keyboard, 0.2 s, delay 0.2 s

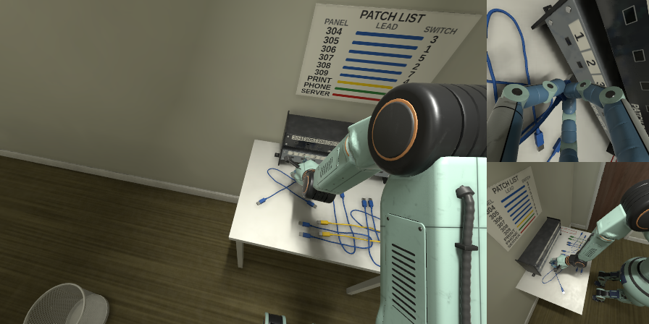R 232 652 487, 11 65 75, 91 -38 19, 4, tips 0 -12 145, 3 2 141, -11 9 146. Base. Camera 758, 0 79 62, 100 0 0

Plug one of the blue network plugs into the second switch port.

> d2 f1 w8 x4 index 1 0 2
